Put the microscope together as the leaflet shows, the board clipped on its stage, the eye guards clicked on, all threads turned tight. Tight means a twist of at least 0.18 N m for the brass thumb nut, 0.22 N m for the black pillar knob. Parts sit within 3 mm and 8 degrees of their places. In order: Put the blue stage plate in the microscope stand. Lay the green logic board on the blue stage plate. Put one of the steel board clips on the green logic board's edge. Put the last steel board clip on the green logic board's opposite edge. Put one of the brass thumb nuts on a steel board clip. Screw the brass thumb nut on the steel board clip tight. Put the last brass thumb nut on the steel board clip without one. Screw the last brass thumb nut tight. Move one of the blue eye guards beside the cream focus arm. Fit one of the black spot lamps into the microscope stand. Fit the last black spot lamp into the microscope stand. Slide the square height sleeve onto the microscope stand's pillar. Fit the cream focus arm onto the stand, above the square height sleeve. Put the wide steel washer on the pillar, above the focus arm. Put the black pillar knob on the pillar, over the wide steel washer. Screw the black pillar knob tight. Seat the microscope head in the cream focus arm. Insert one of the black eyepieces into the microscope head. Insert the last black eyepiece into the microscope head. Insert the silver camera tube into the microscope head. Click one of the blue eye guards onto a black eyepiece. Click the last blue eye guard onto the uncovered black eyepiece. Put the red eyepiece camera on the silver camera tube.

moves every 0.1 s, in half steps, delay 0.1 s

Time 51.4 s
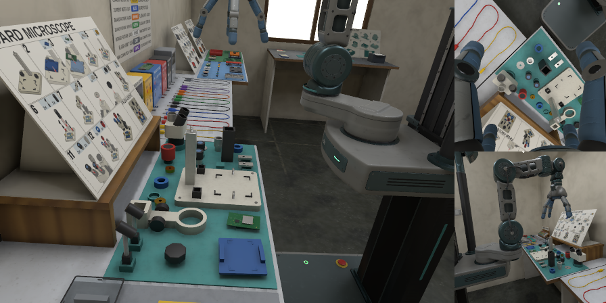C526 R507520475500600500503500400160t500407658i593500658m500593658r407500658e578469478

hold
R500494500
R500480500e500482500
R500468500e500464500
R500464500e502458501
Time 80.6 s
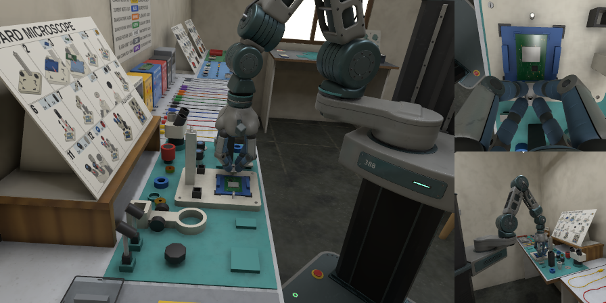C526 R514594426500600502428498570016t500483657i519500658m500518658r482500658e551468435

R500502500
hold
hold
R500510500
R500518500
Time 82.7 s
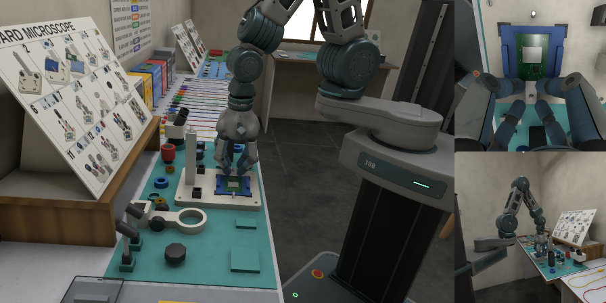C526 R515594427500600502430498571026t500477658i523500657m500523657r477500658e553467436

R542470550497562501500e563486555
R551482563497578501500e563492562
R548494561498580499500e552498558
R533514550498570499500e522506541
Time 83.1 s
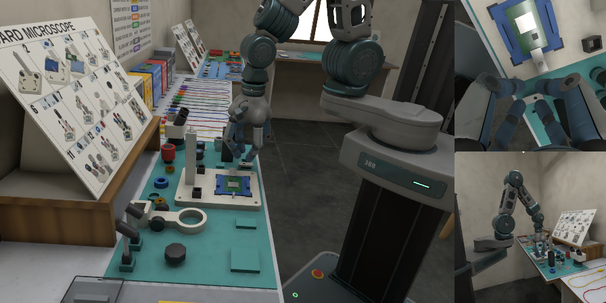C526 R524589439499600501474499597026t500477658i523500657m500522657r477500658e565465448

R516532540498556499500e494516526
R500536523498534499500e479520516
R494530510e479520508
R495516504
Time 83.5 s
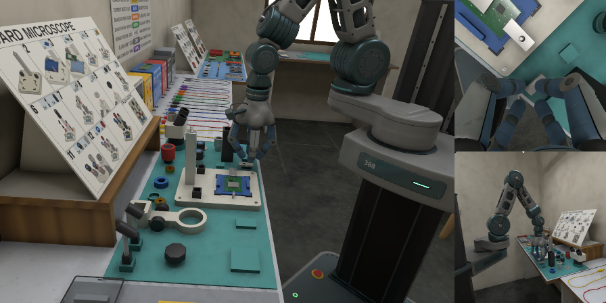C526 R526596444500600500502500600026t500477658i522500657m500522657r477500658e563469452

hold
hold
R500500500
Rt500498500i509500499m500492500r492500499
Rm500483491
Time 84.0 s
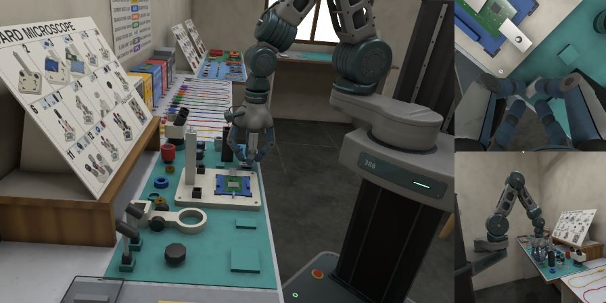C526 R526597445500600500501500600025t500477658i524500657m500521658r476500658e562470452

Ri510500500m500483492r491500500
Ri509500501m500483491r491500501
Rm500484489
Rm500485488
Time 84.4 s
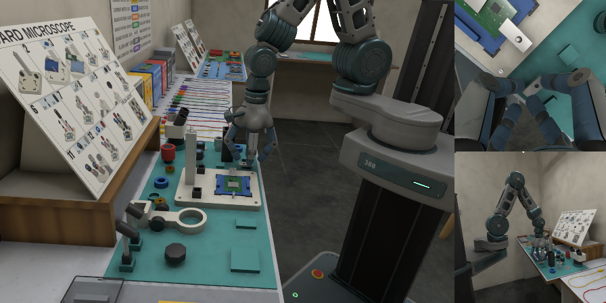C526 R526597445500600500501500600005t500476658i535500658m500500647r465500658e562470452

Rm500486488r498500500
Rm500489489
Rm500492490
Rm500495492
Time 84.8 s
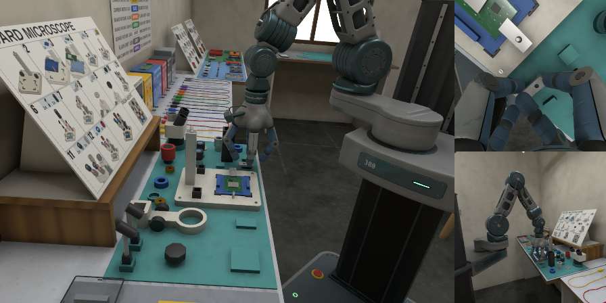C526 R526597445500600500501500600000t500476658i537500658m500485633r463500658e562470452

Rm500497493
Rm500498494
Rm500498494
R500502500m500499497
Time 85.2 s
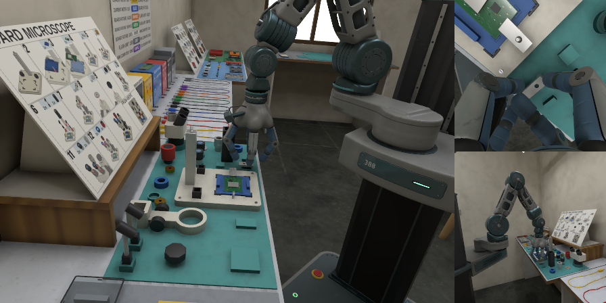C526 R526597445500600500501500600000t500476658i537500658m500481624r463500658e562470452

R496512502m500499498
R492522502
R491524504
R494520503m500500499
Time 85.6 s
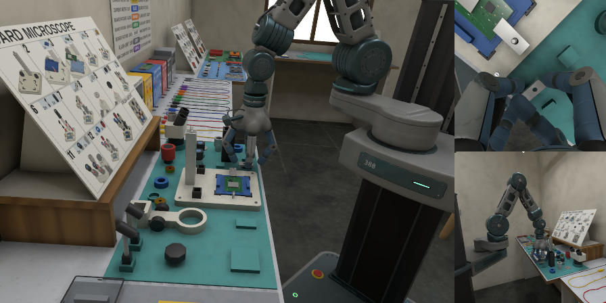C526 R524601445500600500501500600000t500476658i537500658m500481624r463500658e558472451

R496510502
hold
R500500500
hold
Ri497500501r503500501
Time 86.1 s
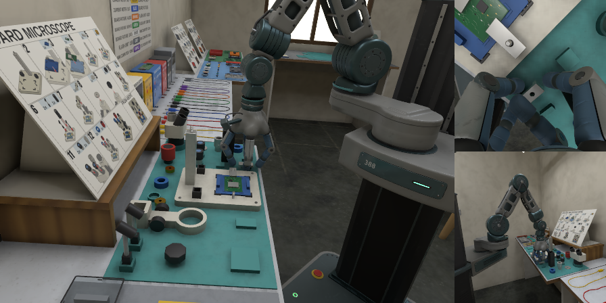C526 R524602445500600500501500600000t500476658i537500658m500481623r464500658e557473451

hold
Ri497500501r503500501
Ri497500501r503500501
Ri496500500r504500500
Ri496500500r504500500
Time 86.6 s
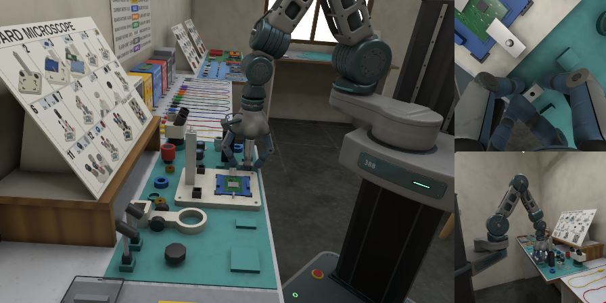C526 R524602445500600500501500600000t500476658i533500659m500481623r467500659e557473451

Ri495500499r505500499
Ri495500499r505500499
Ri495500499r505500499
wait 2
Ri497500501r503500501
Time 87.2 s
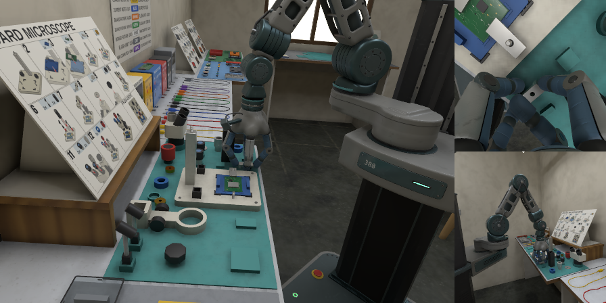C526 R524602445500600500501500600000t500476658i529500660m500481623r471500660e557473451

hold
Ri497500500r503500500
hold
hold
hold
hold
hold
hold
Ri497500500r503500500
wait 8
Ri495500499r505500499
hold
hold
Rr505500499
hold
hold
hold
hold
hold
R502500497500488500500
R504500493500478500500
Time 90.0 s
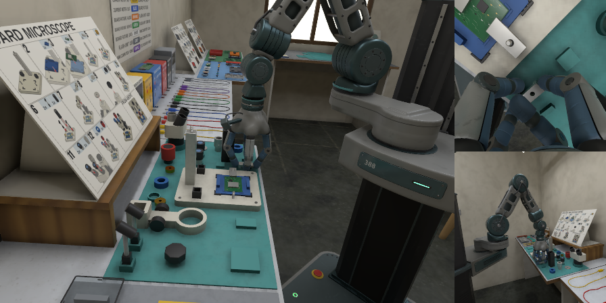C526 R524602445500600500500500600000t500476658i529500661m500481623r472500661e557472451

R507502492500472500500
R506500494500472500500
R506500494500472500500
R506500494500472500500
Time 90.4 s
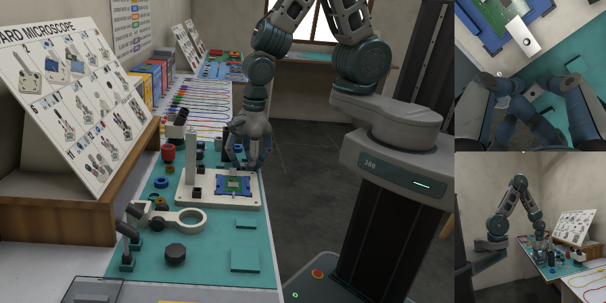C526 R525602444500600500478500597000t500476658i529500661m500481623r472500661e558472450

R506500494500472500500
R506500494500474500500
R505500496500484500500
hold
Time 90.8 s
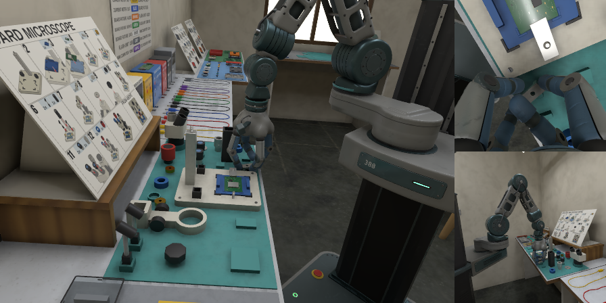C526 R526602443500600500462500592000t500476658i529500661m500481623r472500661e558472450

hold
hold
Ri504500500r497500500
Ri503500500
Ri503500500
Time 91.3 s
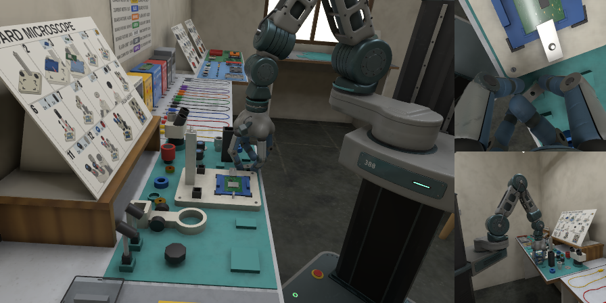C526 R526602443500600500461500592000t500476658i532500661m500481623r470500661e558472450

Ri503500499r497500499
Ri503500499r497500499
Ri503500499r497500499
Ri503500499r497500499
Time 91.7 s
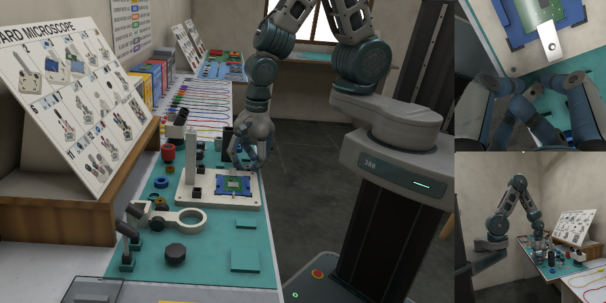C526 R526602443500600500461500592000t500476658i535500660m500481623r466500660e558472450

Ri503500499r497500499
Ri503500499r497500499
Ri503500499r497500499
Rr497500499
Ri500500499r498500499
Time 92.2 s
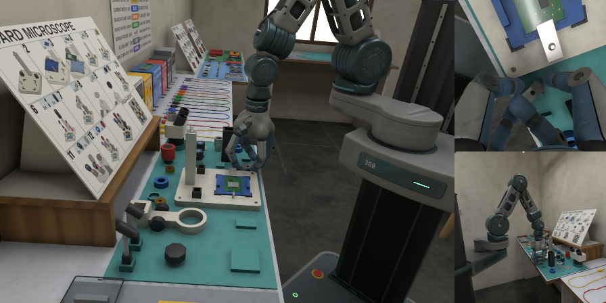C526 R526602443500600500461500592000t500476658i539500659m500481623r462500659e558472450

R500498500i499500499r500500499
R500488500i498500499r501500499
R500476500
R500474500
R500480500
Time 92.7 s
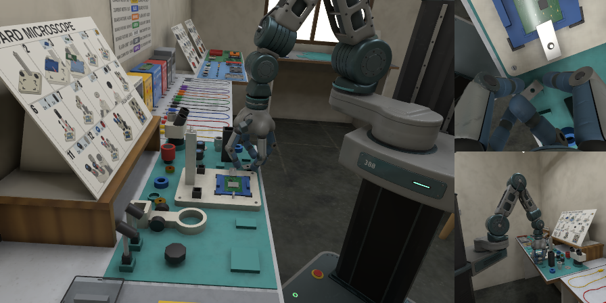C526 R526598443500600500461500592000t500476658i537500658m500481623r463500658e562470451

R500490500
hold
hold
hold
Rt500501500i487500500m500542535r513500500
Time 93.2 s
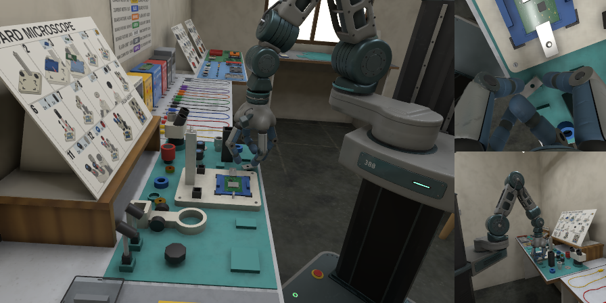C526 R526596443500600500461500592000t500476658i537500658m500482624r463500658e563469451

hold
Ri494500499r506500499
Rt500507497i493500496m500508505r506500496
R500494500500508500500t500501500i496500500m500506502r503500500
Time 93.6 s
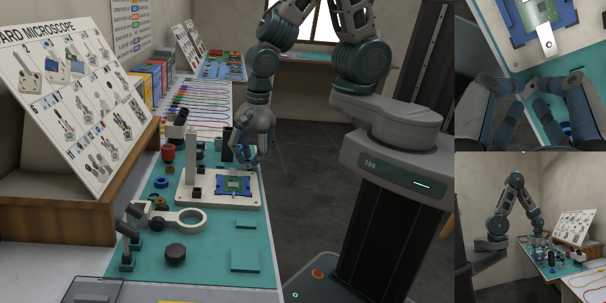C526 R526596443500600500462500592020t500480656i525500656m500518656r475500656e563469451

R498484499500520500500r503500501
R498482499500542500500
R500488500500566500500e511498504
R500494500500580500500t500499500
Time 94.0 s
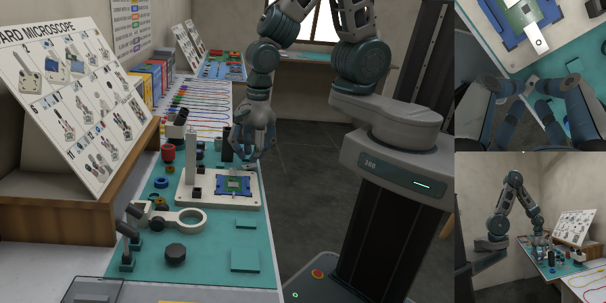C526 R526594443500600500490500599026t500478658i523500658m500522657r477500658e565468451

R500494500500584500500
R497500498500568500500
R497510498500536500500
R500512500500512500500
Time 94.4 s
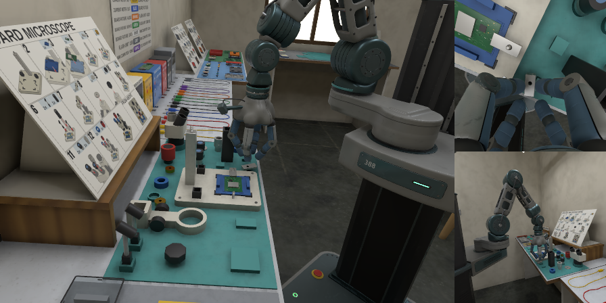C526 R526594443500600500537500593027t500477657i523500658m500523657r477500658e564468451

R500506500
R500502500500500500500
R500500500
hold
R501506498500500500500
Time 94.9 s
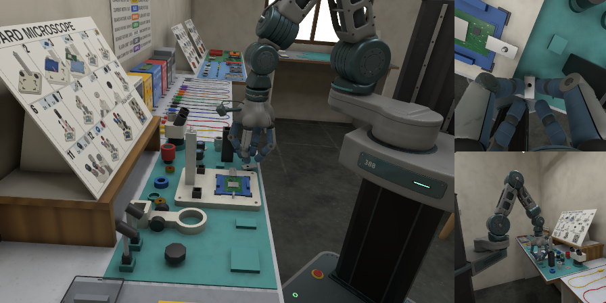C526 R526595443500600500537500593027t500477657i523500658m500523657r477500658e563468451

R501518498500502500500
R499526497500504500500
R500526500
R500518500
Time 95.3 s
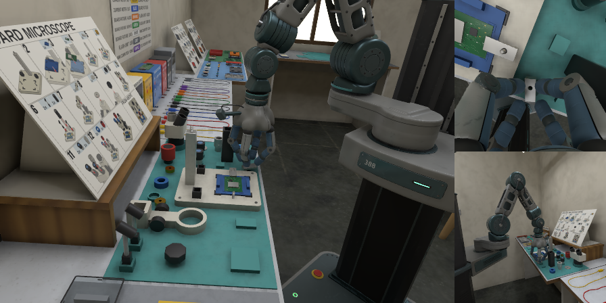C526 R526599442500600500539500592027t500477657i523500658m500523657r477500658e559470450

hold
hold
hold
hold
hold
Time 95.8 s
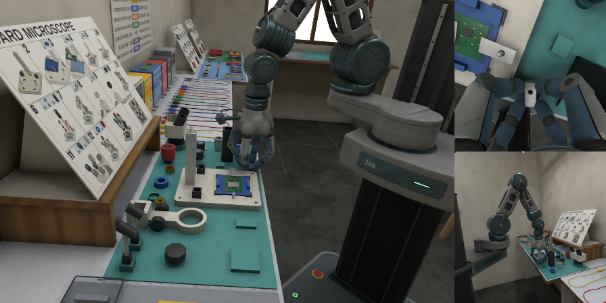C526 R526600442500600500539500592027t500477657i523500658m500523657r477500658e558471449

hold
Rt500505500i494500500m500496500r505500500
hold
Rt500505500i494500500m500495500r506500500
Rt500505500i494500499m500495500r506500500
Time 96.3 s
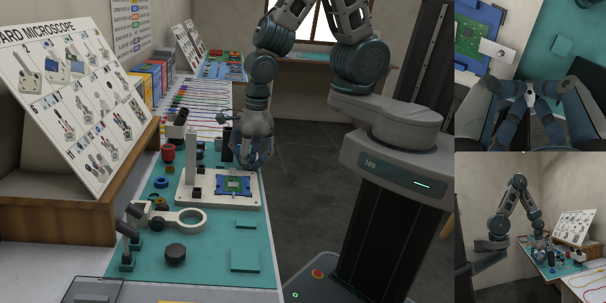C526 R526600442500600500539500592019t500481658i518500658m500519657r481500658e558471449

Rt500500499i493500499m500495500r501500499
Rt500500499i498500499m500495500r500500499
Rm500494500
Ri497500499m500498499r502500499
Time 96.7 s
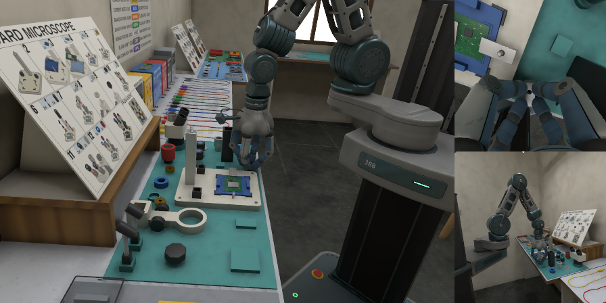C526 R526600442500600500539500592015t500481657i515500658m500516658r480500658e558471449

Rt500503499i493500497m500495497r508500497
Rt500505498i490500496m500492495r511500496
R500494500
R499482497t500501499i497500498m500495497r508500496
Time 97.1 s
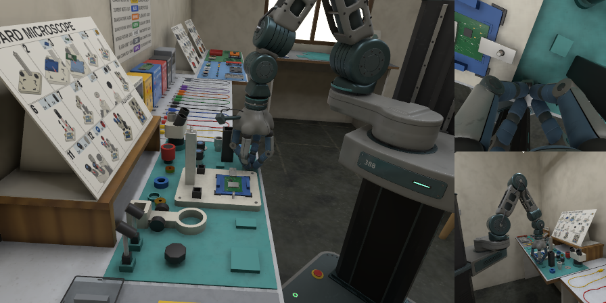C526 R526600442500600500539500592010t500485656i509500656m500514657r480500659e559471450

R496470486500488500500i499500499m500495498r509500496
R490464466500468500500i498500499m500494498r510500496
R483466442500448500500t500501500i497500499m500493497r510500495
R478472422500434500500r511500495
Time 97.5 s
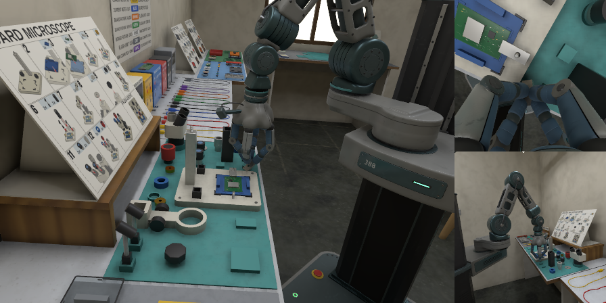C526 R523592433499600500512500599010t500485656i509500655m500514657r483500658e563468447

R475480411500426500500
R474486410501422498500t500502499i497500498m500494497
R475490411500424500500e480512458
R475494411500426500500t500501502i499500502m500497501r499500503e480516458
